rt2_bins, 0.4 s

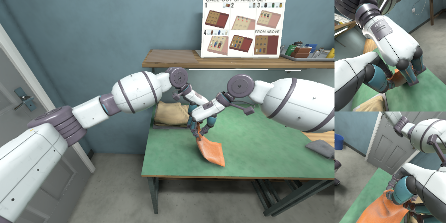R 621 -145 980, 0 0 -100, 3 100 0, 0, tips 22 49 152, 30 70 154, 6 68 153. L 705 -150 979, 0 -1 -100, 4 100 -1, 0, tips 21 -45 154, 30 -66 155, 5 -65 155. Base. Head 0 37. Camera 224 0 1402, 80 0 -60, 0 -100 0

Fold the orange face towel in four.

0 129 154 106 128 128 128 255 128 128 128 128 128 128 128 128 128 130 154 106 128 128 128 255 128 128 128 128 128 128 128 128 128 128 128 128 128 128
